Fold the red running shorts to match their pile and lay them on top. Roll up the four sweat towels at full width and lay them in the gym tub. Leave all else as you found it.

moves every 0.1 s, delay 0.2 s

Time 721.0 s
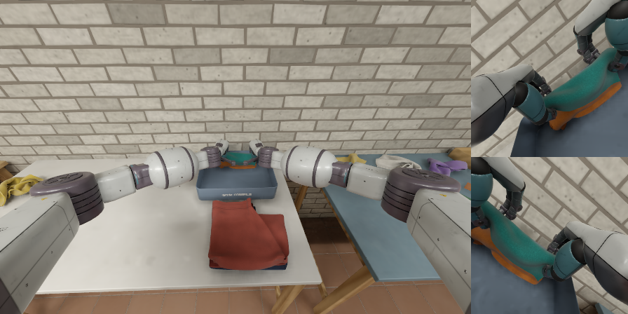C538 R523648446499589546484454588027t522534653i530581655m506582655e609581320 L478648446499589546488546412027t522465653i530417654m506418654e396586317 E500538

R500513496 L500512496
R500512494 L500511494
R500509493 L500509492
R500508490 L500508490
R500507489 L500507490
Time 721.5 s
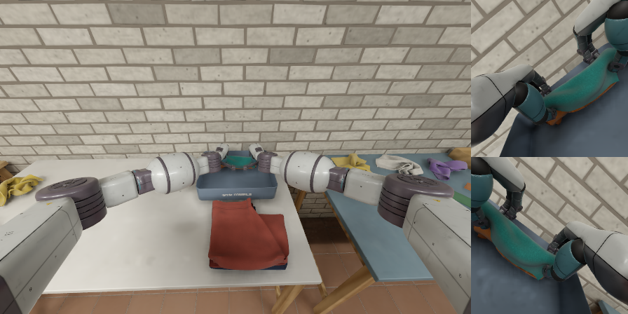C538 R523654445499588547485454587027t522534653i530581655m506582655e608585319 L478654444499588547487546412027t522465653i530417654m506418654e397590316 E500538

R500505489 L500506489
R500506489 L500506488
R500507489 L500506489
R500507490 L500507490499500500500
R500507490499500500500e504500497 L500508490e496500497
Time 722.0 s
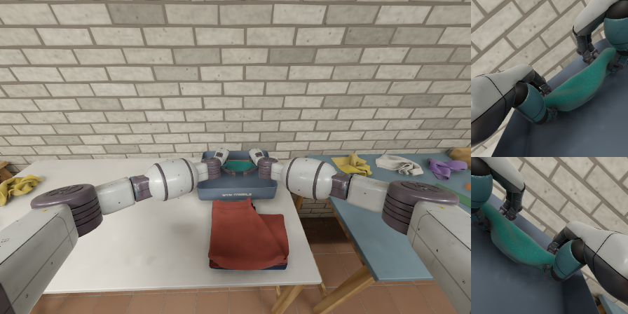C538 R524658439499588547485454587027t522534653i530581655m506582655e611589316 L479658438499588547487546412027t522465653i530417654m506418654e394594313 E500538

R500507490 L500508490499500500500
R500508492498500500500 L500508491498500500500
R500510492 L500510492
R500508494498500500500 L500507495499500500500
R500506496 L500506496499500500500
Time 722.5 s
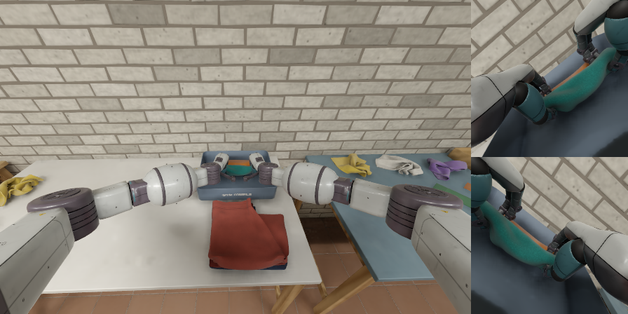C538 R524662434499589545485455588027t522534653i530581655m506582655e612590315 L479662433499589545488544411027t522465653i530417654m506418654e393594311 E500538

R499503498
hold
hold
hold
hold
hold
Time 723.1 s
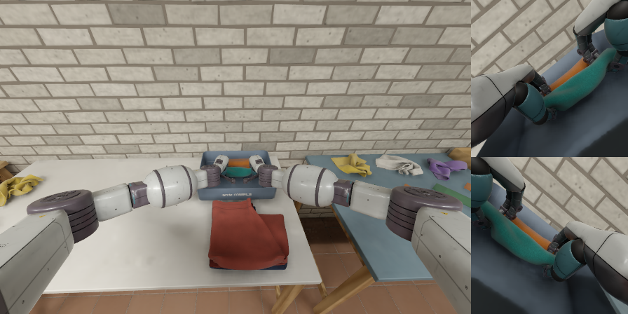C538 R524664433499590544485457589027t522534653i530581655m506582655e612591314 L479664432499590544488543411027t522465653i530417654m506418654e392595310 E500538

R500500501 L500501501499500500500
R501501503 L500502503
R501502505499500500500 L500502505499500500500
R501503506498500501500 L501502506498500499500
R500502508498500500500 L501502507498500499500
R500502508497500500500 L500502508498500500500
R500501508497500500500 L500501508497500500500
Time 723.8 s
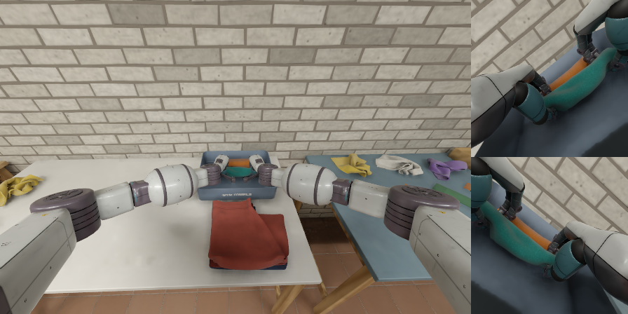C538 R524665435499590543485458589027t522534653i530581655m506582654e611591315 L479665434499591542488542410027t522465653i530417654m506418654e394595312 E500538

R501501508498500500500e495492507 L499500508497500500500
R500502506498500500500e495494506 L500501506498500500500
R500501505 L500500504499500500500
L500499503
hold
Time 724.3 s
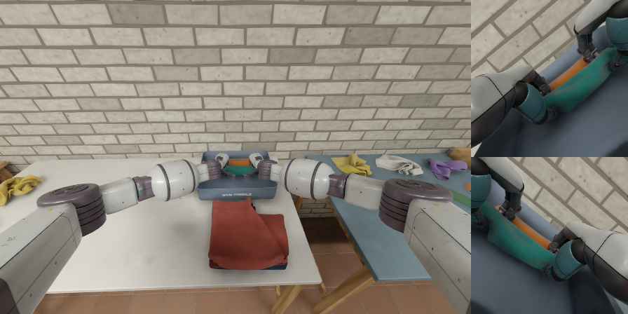C538 R524665438499592538485462591026t521535653i530581655m506582654e608588318 L479666437500593538488537408027t522465653i530417654m506418654e397593314 E500538

R500500500
hold
L500500500
hold
R500500500 Lt499500500i499500500
R500499499499499500500t500498500i500502500m500501500 L500499499t500502500i499499500m500498500
R500498499i500503500m500502500 L500497498499500501500t500504500i500498500m500497500
R500497499498500500500t500494500i500507500m500506500 L500496498498500501500t500508500i500495500m500493500
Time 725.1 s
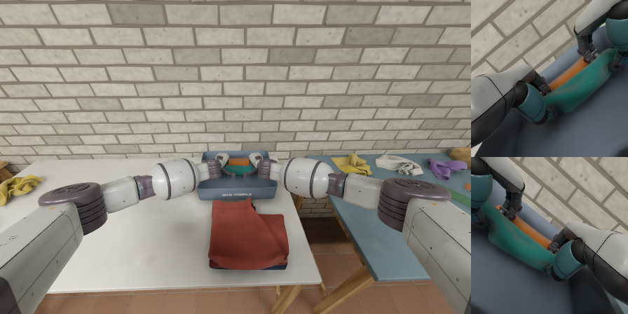C538 R524665439499592538485462591026t521535653i530581655m506582654e608588318 L479666438500593538488537408027t522465653i530417654m506418654e397593315 E500538

R499496498498500500500t500498500i500502500m500502500 L500496498498500500500t500503500i500499500m500497500e498491503
R499495498498500500500t500496500i500504500m500504500 L499496498498500500500t500504500i500496500m500496500
R500494498497500500500t500499500i500501500m500501500 L500494498497500500500i500498500
R500492498497500500500t500495500i500504500m500504500 L500492498t500505500i500495500m500495500
R500490499498500500500t500498500i500501500m500501500 L500491498498501500500t500502500i500498500m500498500
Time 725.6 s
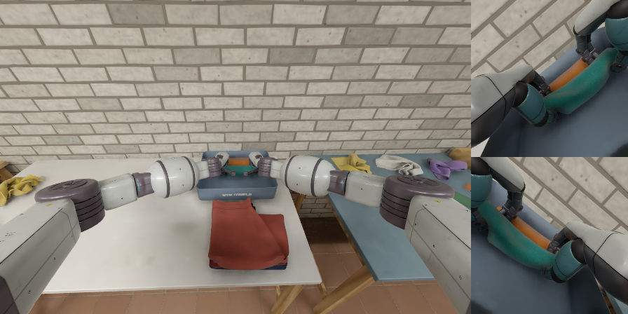C538 R524664438499594535484465592036t521530653i530586655m506586655e608585319 L478664437499594535488535407038t521471653i530413654m505413654e396590315 E500538

R500490498498500500500t500495500i500504500m500504500 L500490498497500500500t500505500i500496500m500496500
R500488498497500500500t501499500i500501500m500501500 L500487498497500500500t500502500i500498500m500498500
R500485498497500500500t501496500i500505500m500504500e504485503 L500484499497500500500t500505500i500495500m500495500
R501480497497500500500t500493500i500507500m500507500e505482503 L499481497497500500500t500507500i500493500m500493500
R503474495495500500500t500490500i500510500m500510500e508478502 L498475494495500500500t500508500i500493500m500492500
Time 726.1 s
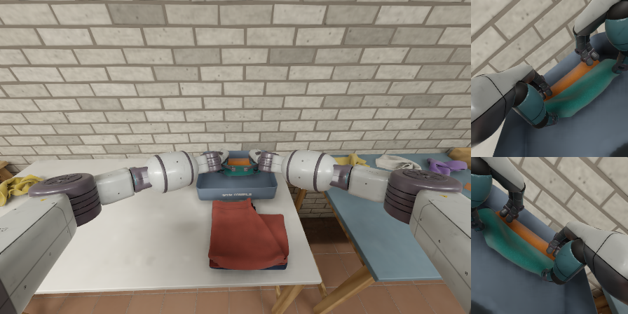C538 R524659436499595531484470594045t521525653i530590655m506591655e610581320 L479658435499595531488531406049t521477653i530407654m505407654e395586316 E500538

R504470492494500500500t500492500e510474502 L496470492494500500500i500495500
R504469489493500500500 L496469489493500500500
R505471487493500500500t500500499i500499500m500499500 L494471487493500500500e488476501
R507471486493500500500t500499500i500501500m500500499 L493471486493500501500
R507474484493500500500t500501500i500499500m500499500 L493474483493500501500t500499500i500501500m500501500
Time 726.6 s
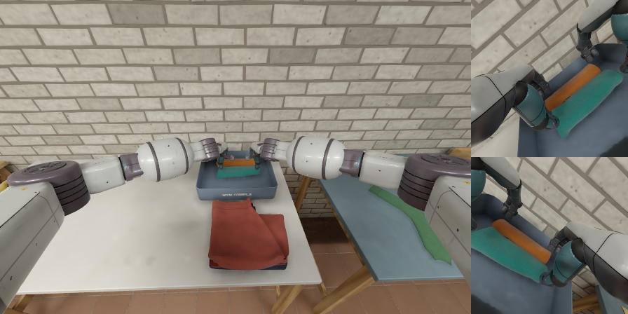C538 R525645432499597522484478596065t521516653i530600655m506601655e614569321 L477645431500597522488522403065t521485653i530399654m505399654e390576318 E500538

R508476481494500500500t500499500i500501500 L492476481494500500500
R508477479494500500500t500501500i500499500 L492477480494500500500m500502500
R509477478494500500500e515481492 L491478478494500500500i500501500e484483494
R508479477495500500500t500502500m500499500e515482491 L491479477495500500500t500499500m501500500e484483493
R510482476495500500500t500501500i500499500e516485489 L490481476495500500500t501495500i500503500m500501500
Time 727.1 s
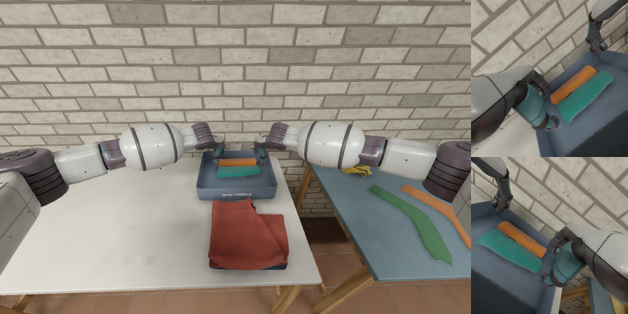C538 R529631422499599512484488598064t521516653i530600655m506600655e622560318 L474631421500599512488512401064t521484653i530400654m505400654e382566315 E500538

R509485476495500500500t500501500 L491484476495500500500t500499500i500501500
R509487478495500500500 L491487478495500500500t501495500i500503500m500502500
R508490480496500500500 L492491480496500500500t500501500i500499500m500501500
R507493484497500500500 L494493484497500500500i500499500
R505495487497500499500t500501500i500499500 L495495487497500500500i500499500
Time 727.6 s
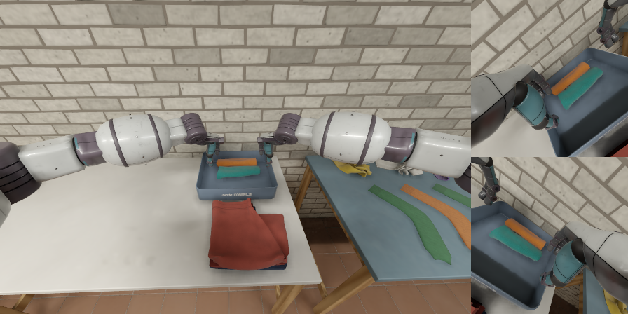C538 R534622410499600504484496599062t521517653i530599655m506599655e631553312 L469622408500600504488504401059t521481653i530402654m506401654e374560310 E500538

R504496491 L496496491
R502497494 L497498494
R501499498499500500500
R500500500
hold
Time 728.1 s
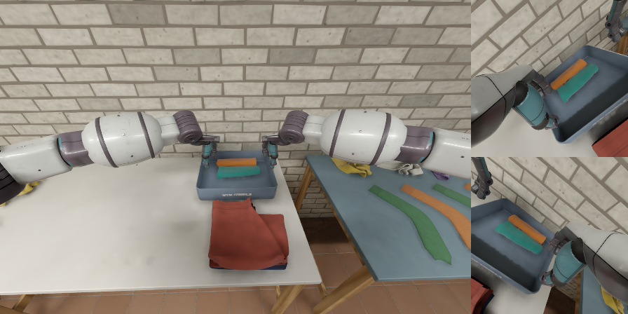C538 R537619403500600500484500599061t521518653i530598655m506599655e635551309 L467619401500600500488500401060t521482653i530401654m506402654e370558307 E500538

hold
hold
B500502500
B500504500
B500506500
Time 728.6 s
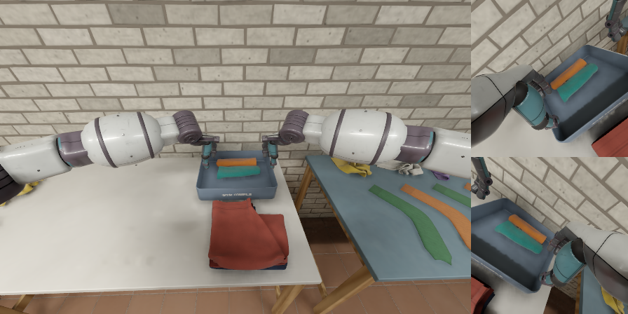C538 R537619403500600500484500599061t521518653i530598655m506599655e634551309 L467619401500600500488500401060t521482653i530401654m506402654e370558307 E500538

B500508500
B499510500
R500500500 B499512500
B499513500
B500515500
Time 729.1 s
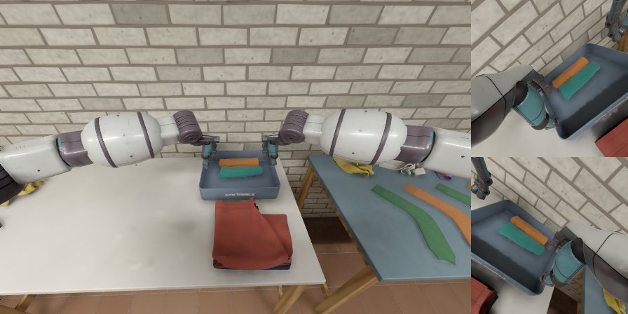C538 R537619403500600500484500599061t521518653i530598655m506599655e634551309 L467620401500600500488500401060t521482653i530401654m506402654e369558307 E500538

B499518500
B499520500
L499500500 B499521500
B499523500
B499524500
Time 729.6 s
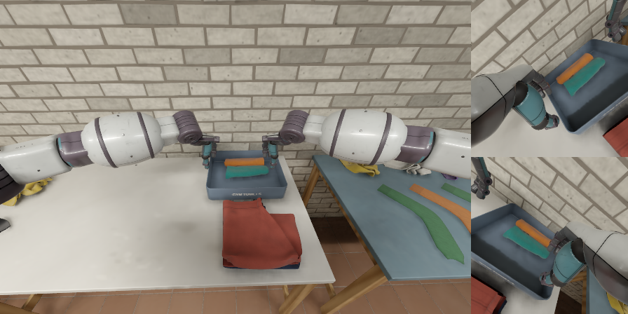C538 R537620403500600500484500599061t521518653i530598655m506599655e636551309 L467620401500600500488500401060t521482653i530401654m506402654e371558307 E500538

B499526500
B499528500
B499529500
B499530500
B498532500
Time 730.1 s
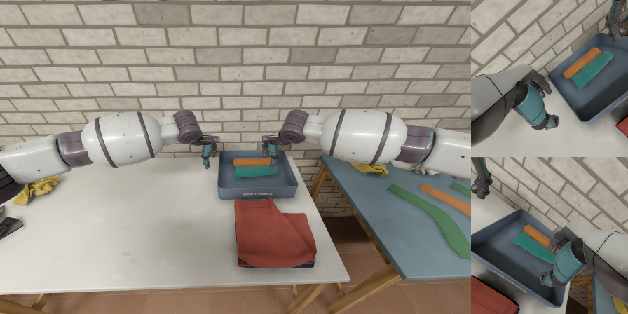C538 R537619403500600500484500599061t521518653i530598655m506599655e636551309 L467619401500600500488500401060t521482653i530401654m506402654e371558307 E500538

B498534500
B498535500
B499535500
B499536500
B498537500
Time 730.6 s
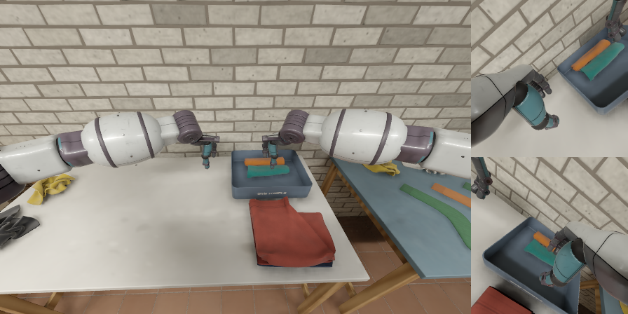C538 R537619403500600500484500599061t521518653i530598655m506599655e636551309 L467619401500600500488500401060t521482653i530401654m506402654e372558307 E500538

B498538500
B498539500
B498540500
B498540500
B499540500
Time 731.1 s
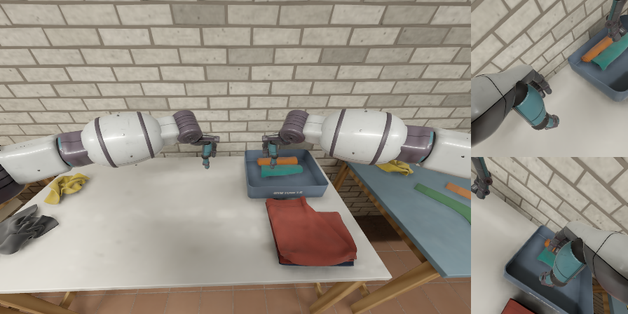C538 R537619403500600500484500599061t521518653i530598655m506599655e637551309 L467619401500600500488500401060t521482653i530401654m506402654e372558307 E500538

B499541500
B498541500
B498541500
B498541500
B498541500
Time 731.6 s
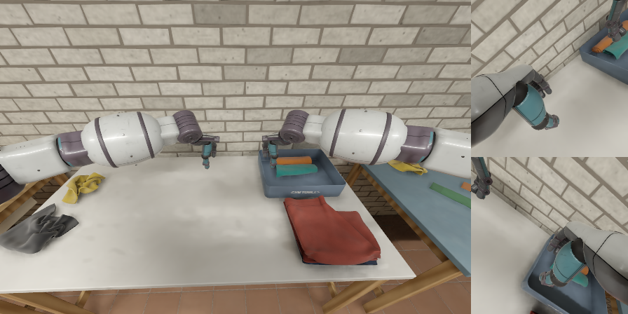C538 R537620403500600500484501599061t521518653i530598655m506599655e637551309 L467620401500600500488500401060t521482653i530401654m506402654e372558307 E500538

B498540500
B498540500
B498540500
B499540500
B499539500
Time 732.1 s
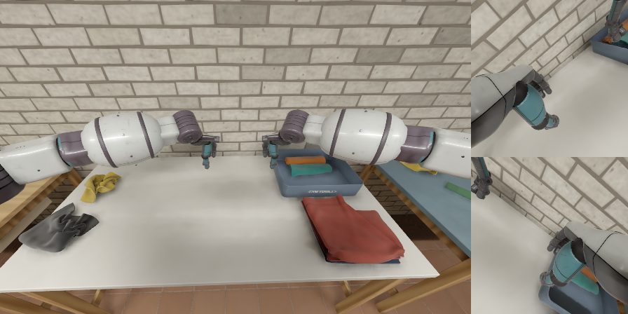C538 R537619403500600500484500599061t521518653i530598655m506599655e637551309 L467619401500600500488500401060t521482653i530401654m506402654e372558307 E500538

B498538500
B498537500
B498536500
B498535500
B499534500
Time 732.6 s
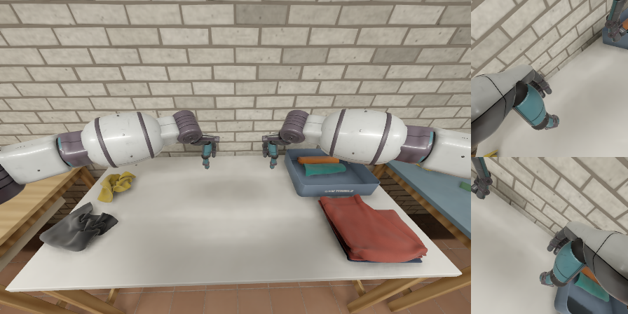C538 R537619403500600500484500599061t521518653i530598655m506599655e637551309 L467619401500600500488500401060t521482653i530401654m506402654e372558307 E500538

B499533500
B499532500
B498531500
B498529500
B499528500
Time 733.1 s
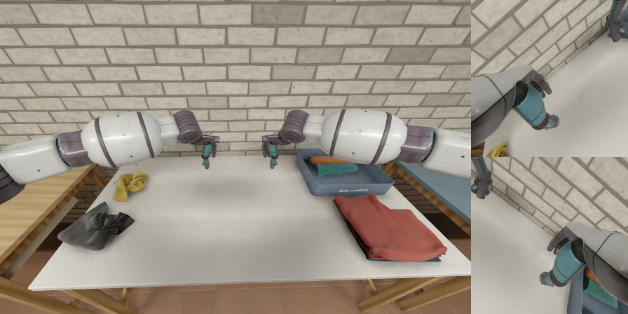C538 R537619403500600500484500599061t521518653i530598655m506599655e636551309 L467619401500600500488500401060t521482653i530401654m506402654e371558307 E500538

B499526500
B499524500
B499523500
B499521500
B499519500
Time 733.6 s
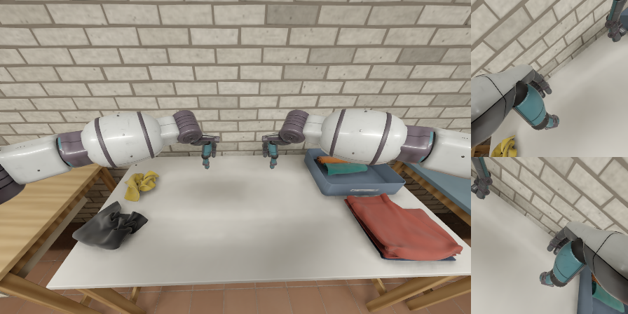C538 R537619403500600500484500599061t521518653i530598655m506599655e636551309 L467620401500600500488500401060t521482653i530401654m506402654e371558307 E500538

B499517500
B500516500
B500514500
B499512500
B499509500
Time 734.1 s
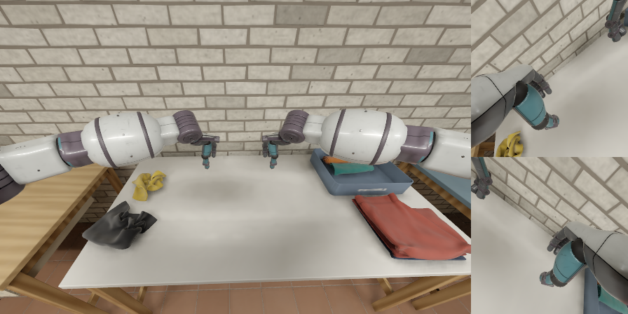C538 R537619403500600500484500599061t521518653i530598655m506599655e635551309 L467619401500600500488500401060t521482653i530401654m506402654e370558307 E500538

B500507500
B500506500
hold
hold
hold
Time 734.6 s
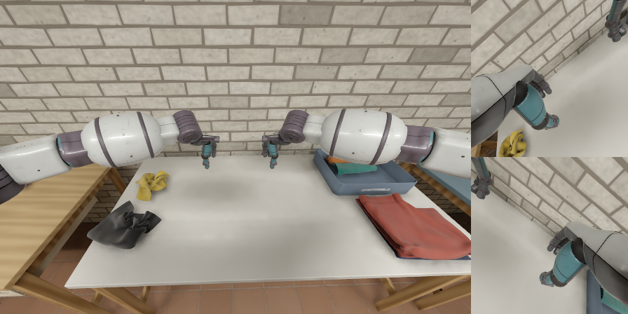C538 R537619403500600500484500599061t521518653i530598655m506599655e635551309 L467619401500600500488500401060t521482653i530401654m506402654e370558307 E500538

hold
hold
hold
hold
Rt500499500i500501500m500499500
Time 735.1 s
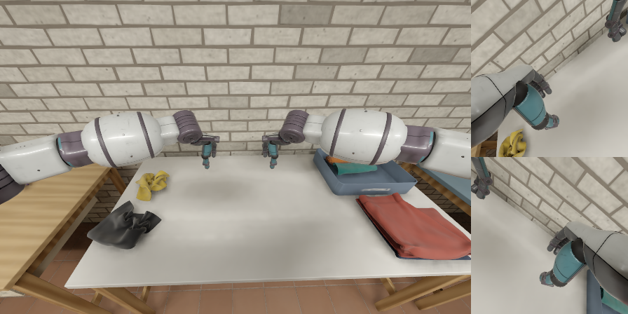C538 R537619403500600500484500599061t521518653i530598655m506599655e634551309 L467619401500600500488500401060t521482653i530401654m506402654e369558307 E500538

Rt500494501i499508501m500489496
Rt500483501i496516501m501469478
Rt500476500i493525499m502460455
Rt500476498i493522497m502469451
Ri496514497m502487463
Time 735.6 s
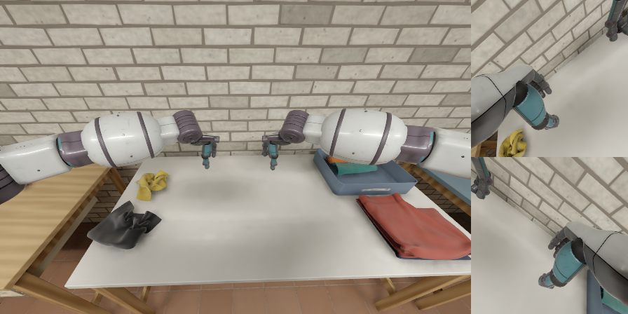C538 R537619403500600500484500599066t521507654i527611656m507575641e634551309 L467619401500600500488500401060t521482653i530401654m506402654e370558307 E500538

Rt500493498
Rm500500493
hold
Rt500499500m500500499 L498500499i500501500
L495501496500501500500
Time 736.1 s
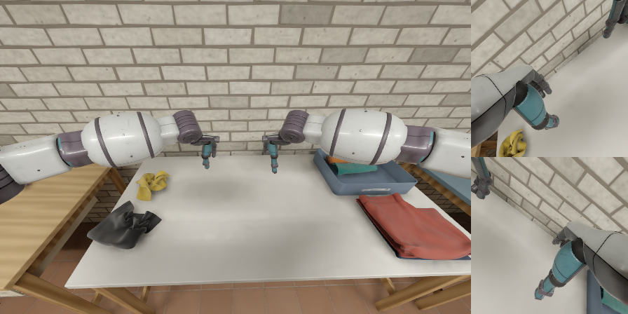C538 R537619403500600500484500599085t521487652i522630653m509554594e635551309 L467619401500600500488500401060t521482653i530401654m506402654e370558307 E500538

L490503492500502500500t500499500
L484505489500503500500t500495500i500503500m500502500
L480507485500504500500t500497500m500503500
L475509482500504500500t500493500i500504500
L473511480500504500500t500500501i500501500m500501500
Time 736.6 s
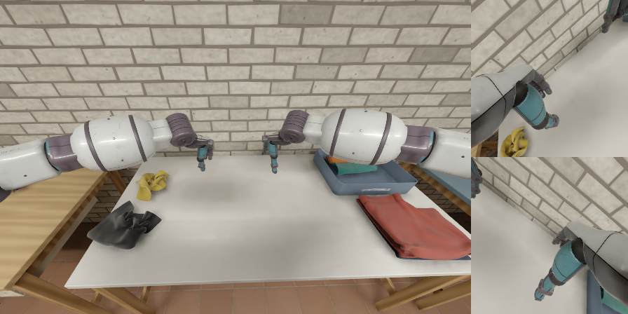C538 R537619403500600500484500599085t521486652i522630653m509554593e635551309 L460621396500600500483500401055t521479653i530404654m506403654e363559301 E500538

L472511480499505500500t500499500i500501500m500501500e476498473
L473512480499505499500t500493499i500505500m500504500e477497473
L473513481500505499500t500499499i500502500m500503500e478498472
L473515480500505500500t500498500m500501500
L472513481500505500500t500502500i500501500m500501500
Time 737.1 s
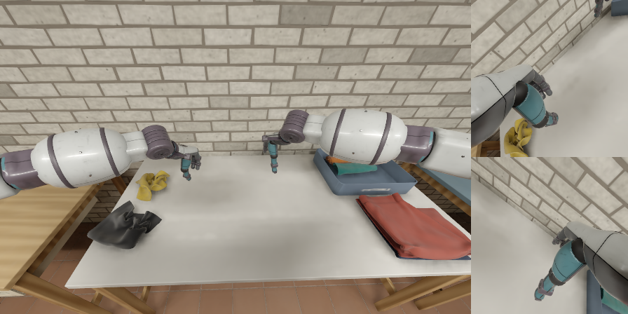C538 R537619403500600500484500599085t521486652i522630653m509554593e635551309 L448627386500600500476500403046t521474653i530408655m506407654e353559290 E500538

L473515480499506500500t500499500i500502500m500503500
L473516481499506500500t500496500i500503500m500502500
L474516481499505500500t500500501i500501500
L474516481500504500500t500501500
L474517482500504499500t500493498i500506499m500504499
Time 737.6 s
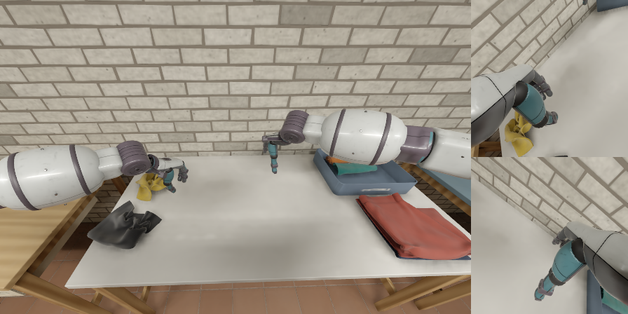C538 R537620403500600500484500599085t521486652i522630653m509554593e635551309 L433635376500600500466500406042t521473653i530410654m506409654e344559274 E500538

L475518482500504499500t500498500i500501500m500501500
L475519482500504500500t500497500i500503500m500504500
L476521482500504500500t500497500i500502500m500501500
L476522483500504500500t500501500i500500501m500500501
L477522484500504500500t500499500i500501500m500502500e493496482
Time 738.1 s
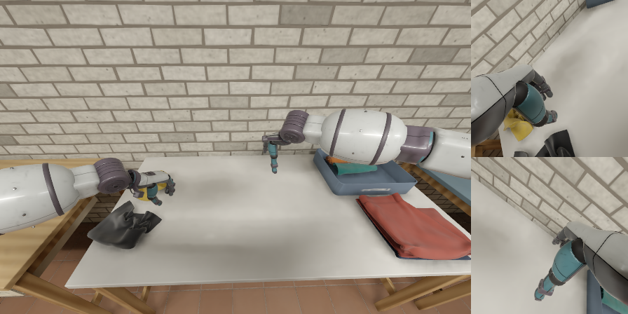C538 R537619403500600500484500599085t521486652i522630653m509554593e635551309 L420645365500600501458501409037t521470653i530414654m506412654e337559260 E500538

L478521485500503499500t500497500i500502500m500501500e494495484
L481518487500503499500t501487498i500509498m500505499
L486515489500503500500t500500501i500502500m500502500
L490511492t500499500i500501500
L493507496500501500500t499505501i500497501m500501500
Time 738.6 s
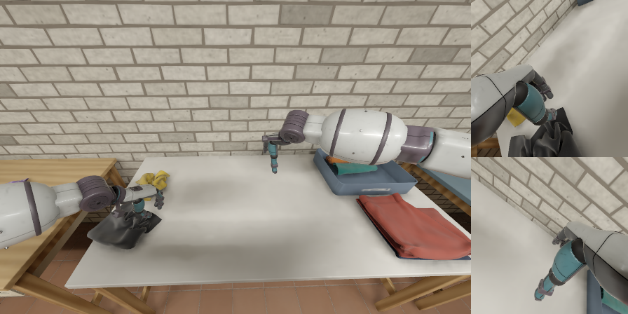C538 R537619403500600500484500599085t521486652i522630653m509554593e635551309 L409656357501600501452502412024t522462652i530419654m506415654e334557250 E500538

L497503498m500501500
hold
hold
Lt500501500
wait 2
L501500501
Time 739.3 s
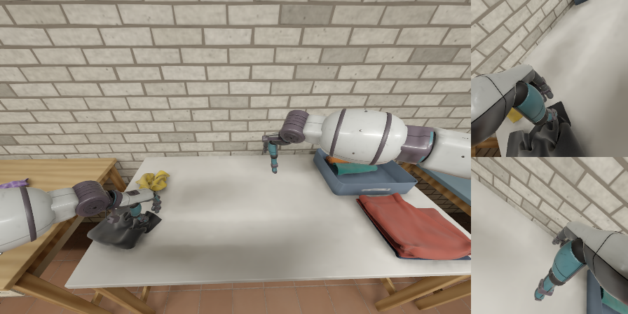C538 R537619403500600500484500599085t521486652i522630653m509554593e635551309 L406658355501600501451502413030t521467653i530417655m506417654e333557247 E500538

hold
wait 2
L499502499
L499505499t500499500m500501500
L499508499
L499510499i500501500
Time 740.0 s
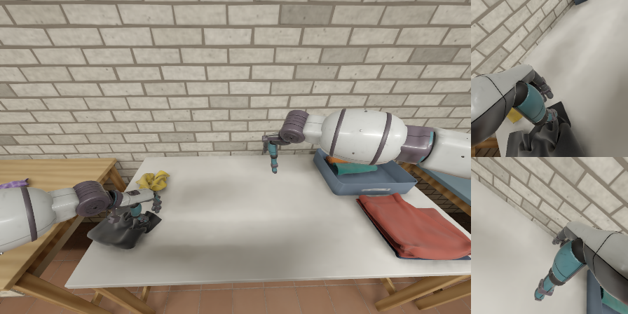C538 R537619403500600500484500599085t521486652i522630653m509554593e635551309 L406659355501600501451502413030t521467653i530417655m506417654e333557248 E500538

L498511498t500497500i500502500
L498511498t500499500i500501500m500501500
L498510499t500497499i500502499
L499510499t500501500i501500500
L499509499i500499500
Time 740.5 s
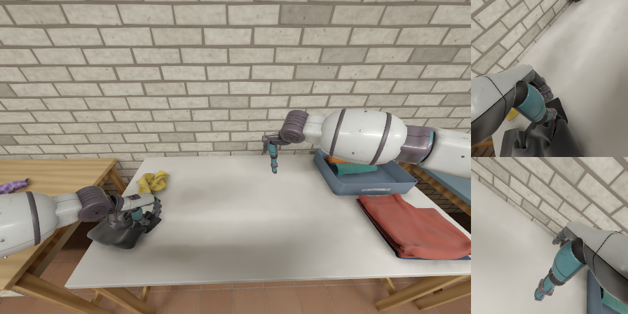C538 R537619403500600500484500599085t521486652i522630653m509554593e635551309 L405664354501600501451502413026t521465653i530419655m506418654e333559248 E500538

L499506499i500499501
L499503500
hold
hold
hold
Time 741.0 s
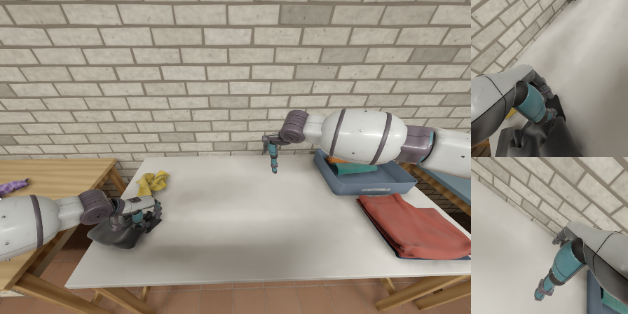C538 R537619403500600500484500599085t521486652i522630653m509554593e635551309 L405667354501600501451502413026t521465653i530418655m506419654e334560249 E500538

L500501500
L501503500
L501505500t500501501
L500505500
L500500500
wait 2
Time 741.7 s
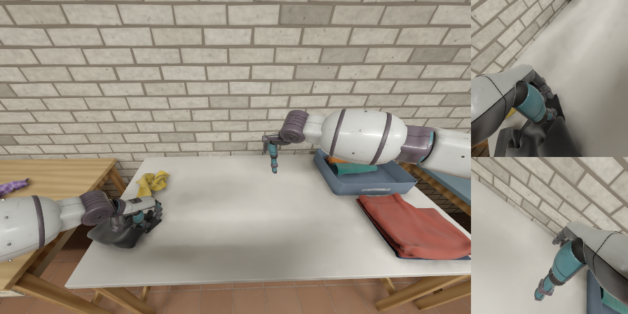C538 R537619403500600500484500599085t521486652i522630653m509554593e634551309 L405668354501600501451501413026t521465653i530418655m506419654e334561249 E500538

hold
hold
Lt500501500
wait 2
L500502500
L500503500
Lt500499500i500502500
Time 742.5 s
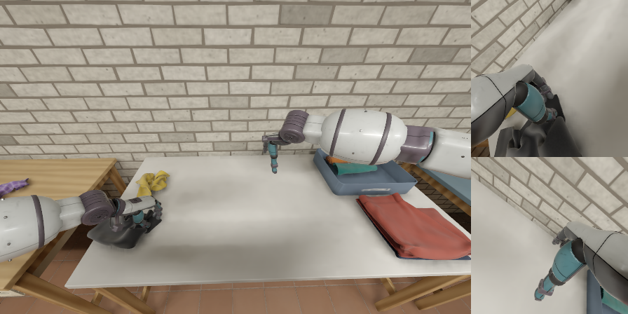C538 R537619403500600500484500599085t521486652i522630653m509554593e635551309 L405668354501600501451501413027t521466654i530418655m506419654e334561249 E500538

hold
L500503500t501490498i500507498m500502500
Lt502482495i500512496m500505498
L500502500501499499500t502480494i500512496m500506498
L500502500t501488497i500507498
L500500500500500500500t499514504i500491503m500498502
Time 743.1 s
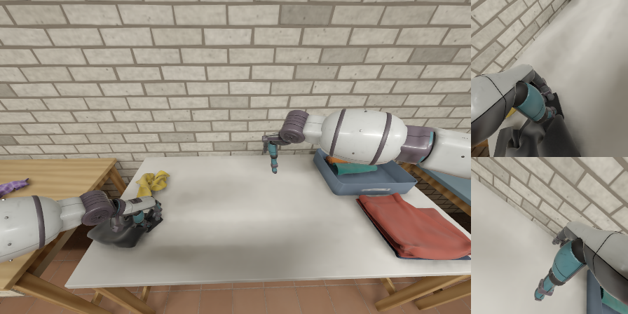C538 R537619403500600500484500599085t521486652i522630653m509554593e634551309 L405669354500600501451501413013t522457652i530426653m506421654e334561249 E500538

R500500500 Lt498520505m500497502
Lt498521505
Lt499514503
Lt500509501
hold
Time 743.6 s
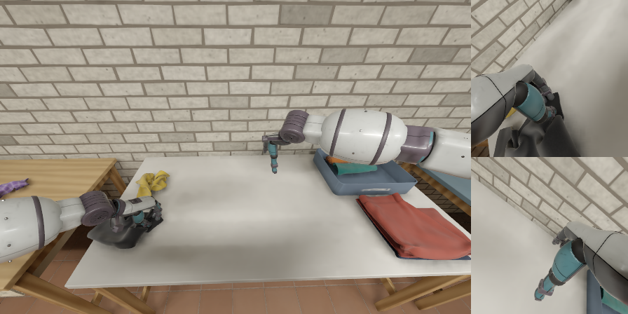C538 R537619403500600500484500599085t521486652i522630653m509554593e634551309 L405669354501600502452502413021t521463653i530422654m506421654e334561249 E500538

Lt501502500
Lt501500500
Lt501498500
L500501501499500501500t501497500
L500502501496500502500t501496500
L501502501495500503500t501495500
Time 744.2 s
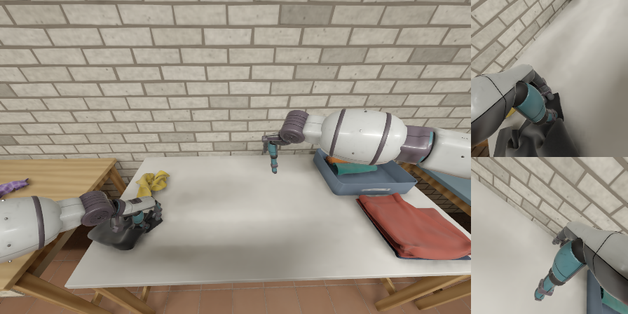C538 R537619403500600500484500599085t521486652i522630653m509554593e634551309 L405669354500600501452501413027t521469654i530422654m506421654e334561249 E500538

L501502502494500503500t501495499
L500501502495500503500t501496499
L500501501t501496499
hold
Lt500498500
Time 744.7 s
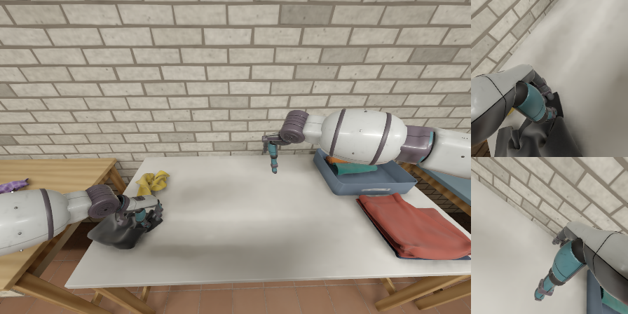C538 R537619403500600500484500599085t521486652i522630653m509554593e634551309 L405669354496600492452491413021t522463653i530422654m506421654e335561253 E500538

hold
L500502500
hold
L500503500
Lt499500500m500500501
Lt499497499i500502500m500502500
Lt500492498i500504499
Lt502483495i500510497m500505498
L499503499t503477492i500514495m500506497
